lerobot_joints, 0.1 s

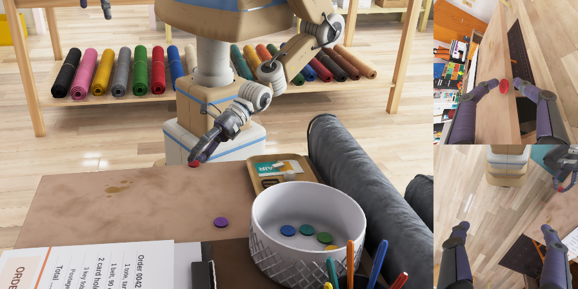R joints 133 -12 -108 79 -70 45 93, 347 2 318, 0 0 -100, 0 100 0, 126, tips 0 -74 146, 0 74 147. L joints -48 -5 -3 115 8 0 24, 267 292 6, 90 13 -43, -32 -48 -82, 24, tips 0 21 146, 0 -20 147. Torso joints 490. Camera 727 1023 538, -51 -70 -49, -81 59 0
{"right_j1.pos": 132.9, "right_j2.pos": -12.4, "right_j3.pos": -107.8, "right_j4.pos": 79.5, "right_j5.pos": -70.4, "right_j6.pos": 44.8, "right_j7.pos": 93.2, "right_grip.pos": 100, "right_thumb_x.pos": 0.0, "right_thumb_y.pos": -74.4, "right_thumb_z.pos": 146.1, "right_index_x.pos": 0.0, "right_index_y.pos": 73.6, "right_index_z.pos": 146.7, "left_j1.pos": -48.1, "left_j2.pos": -4.7, "left_j3.pos": -2.5, "left_j4.pos": 115.1, "left_j5.pos": 7.8, "left_j6.pos": -0.4, "left_j7.pos": 23.6, "left_grip.pos": 19, "left_thumb_x.pos": 0.0, "left_thumb_y.pos": 20.9, "left_thumb_z.pos": 146.4, "left_index_x.pos": 0.0, "left_index_y.pos": -20.1, "left_index_z.pos": 146.8, "t1.pos": 490.0}

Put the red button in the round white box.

{"right_j1.pos": 132.9, "right_j2.pos": -12.4, "right_j3.pos": -107.8, "right_j4.pos": 79.4, "right_j5.pos": -70.4, "right_j6.pos": 44.8, "right_j7.pos": 93.1, "right_grip.pos": 100, "right_thumb_x.pos": 0.0, "right_thumb_y.pos": -74.4, "right_thumb_z.pos": 146.1, "right_index_x.pos": 0.0, "right_index_y.pos": 73.6, "right_index_z.pos": 146.7, "left_j1.pos": -48.6, "left_j2.pos": -3.4, "left_j3.pos": -3.5, "left_j4.pos": 115.2, "left_j5.pos": 8.9, "left_j6.pos": 0.1, "left_j7.pos": 15.5, "left_grip.pos": 19, "left_thumb_x.pos": 0.0, "left_thumb_y.pos": 21.0, "left_thumb_z.pos": 146.3, "left_index_x.pos": 0.0, "left_index_y.pos": -20.2, "left_index_z.pos": 146.8, "t1.pos": 490.0}
